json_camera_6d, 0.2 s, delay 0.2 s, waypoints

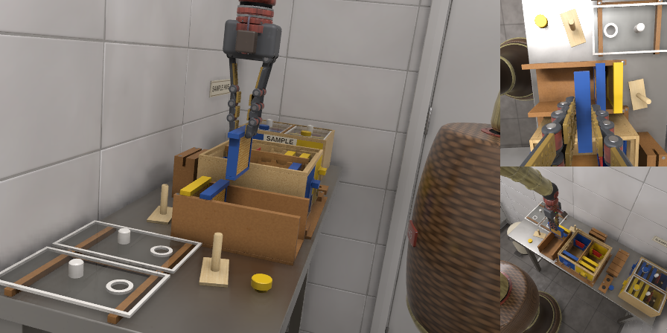R -13 -76 874, -11 97 24, -96 -17 23, 19. Base. Camera 349, 11 -97 -24
{"arm": {"position": [-0.013, -0.076, 0.874], "rotation": [-0.259, 0.202, -0.944, -0.959, -0.166, 0.228], "gripper": 0.019}, "base": [0.000, 0.000, 0.000]}

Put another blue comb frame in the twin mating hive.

{"arm": {"position": [0.031, -0.127, 0.934], "rotation": [-0.260, 0.188, -0.947, -0.959, -0.165, 0.231], "gripper": 0.012}, "base": [0.001, 0.000, 0.000]}
